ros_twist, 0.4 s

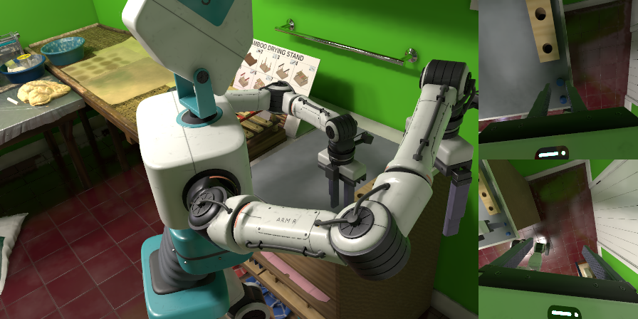R 439 -301 318, 0 0 -100, 0 -100 0, 128. L 411 29 60, 0 1 -100, 38 -93 -1, 38. Base. Camera 1 -882 923, 13 82 -56, 96 -24 -13

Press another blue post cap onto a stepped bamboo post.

right_twist: {linear: {x: 0.000, y: 0.000, z: 0.000}, angular: {x: 0.00, y: 0.00, z: 0.00}}
right_gripper: {position: 0.128}
left_twist: {linear: {x: 0.003, y: -0.009, z: -0.004}, angular: {x: 0.00, y: 0.00, z: 0.00}}
left_gripper: {position: 0.038}
cmd_vel: {linear: {x: 0.000, y: 0.000}, angular: {z: 0.000}}
